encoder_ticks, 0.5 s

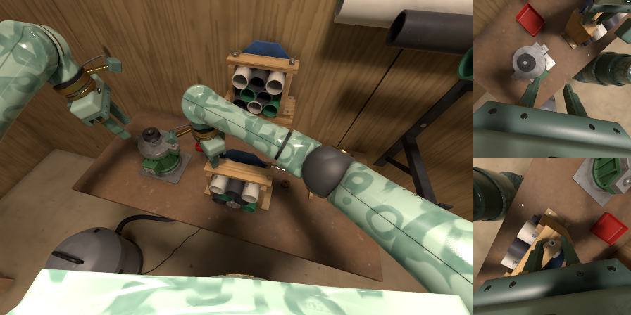R joints 62 -12 -66 63 90 -123 -19, 449 99 187, 1 0 -100, 80 59 1, 35. L joints 48 53 -29 105 124 -129 13, 458 315 303, 9 -24 -97, -93 -37 0, 47. Torso joints 416. Base. Head 3 54. Camera 114 4 664, 59 3 -81, 5 -100 0
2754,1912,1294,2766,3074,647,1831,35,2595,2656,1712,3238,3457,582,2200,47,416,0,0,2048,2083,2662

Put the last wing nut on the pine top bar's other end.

2752,1915,1296,2771,3074,651,1829,46,2595,2656,1712,3238,3457,582,2200,47,416,0,0,2048,2085,2663
